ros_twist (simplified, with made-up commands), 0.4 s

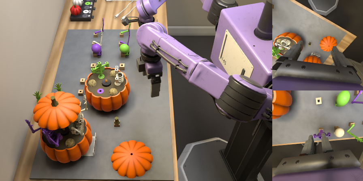R 352 -344 165, 1 0 -100, -20 -98 -1, 27. L 424 -24 292, 0 0 -100, 0 100 0, 94. Base. Camera 638 666 1100, -15 -63 -76, -97 25 -2

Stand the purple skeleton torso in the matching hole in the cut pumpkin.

right_twist: {linear: {x: -0.028, y: -0.006, z: -0.022}, angular: {x: 0.00, y: 0.00, z: -0.07}}
right_gripper: {position: 0.027}
left_twist: {linear: {x: 0.000, y: 0.000, z: 0.000}, angular: {x: 0.00, y: 0.00, z: 0.00}}
left_gripper: {position: 0.094}
cmd_vel: {linear: {x: 0.000, y: 0.000}, angular: {z: 0.000}}
